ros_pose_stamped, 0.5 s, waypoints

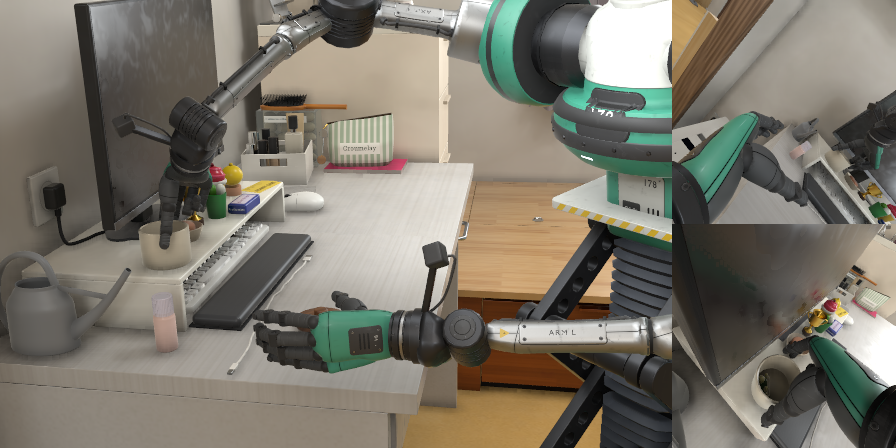R 593 -452 144, 24 -11 -96, -41 -91 0, 96, tips 15 -9 124, 23 103 125, 6 103 125, -10 40 65, -22 39 57. L 547 -114 114, 4 -100 -7, -100 -4 0, 96, tips 15 12 123, 21 -106 124, 4 -106 125, -13 -107 122, -28 -104 102. Camera 1020 734 534, -51 -81 -30, -84 54 -4
right_pose: {position: {x: 0.5933, y: -0.4520, z: 0.1440}, orientation: {x: 0.969, y: -0.208, z: 0.132, w: 0.027}}
right_gripper: {position: 0.0960}
right_thumb: {thumb_x: 0.0149, thumb_y: -0.0093, thumb_z: 0.1239}
right_index: {index_x: 0.0234, index_y: 0.1032, index_z: 0.1252}
right_middle: {middle_x: 0.0063, middle_y: 0.1032, middle_z: 0.1251}
right_ring: {ring_x: -0.0100, ring_y: 0.0402, ring_z: 0.0646}
right_little: {little_x: -0.0216, little_y: 0.0390, little_z: 0.0571}
left_pose: {position: {x: 0.5471, y: -0.1141, z: 0.1139}, orientation: {x: 0.528, y: -0.508, z: 0.491, w: 0.472}}
left_gripper: {position: 0.0960}
left_thumb: {thumb_x: 0.0151, thumb_y: 0.0120, thumb_z: 0.1231}
left_index: {index_x: 0.0211, index_y: -0.1057, index_z: 0.1242}
left_middle: {middle_x: 0.0040, middle_y: -0.1062, middle_z: 0.1253}
left_ring: {ring_x: -0.0125, ring_y: -0.1069, ring_z: 0.1216}
left_little: {little_x: -0.0281, little_y: -0.1044, little_z: 0.1022}

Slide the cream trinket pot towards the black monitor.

right_pose: {position: {x: 0.5898, y: -0.4477, z: 0.1575}, orientation: {x: 0.969, y: -0.208, z: 0.132, w: 0.027}}
right_thumb: {thumb_x: 0.0149, thumb_y: -0.0095, thumb_z: 0.1243}
right_index: {index_x: 0.0233, index_y: 0.1031, index_z: 0.1253}
right_middle: {middle_x: 0.0062, middle_y: 0.1034, middle_z: 0.1251}
right_ring: {ring_x: -0.0100, ring_y: 0.0402, ring_z: 0.0660}
right_little: {little_x: -0.0209, little_y: 0.0387, little_z: 0.0591}
left_pose: {position: {x: 0.5471, y: -0.1140, z: 0.1139}, orientation: {x: 0.528, y: -0.508, z: 0.491, w: 0.472}}
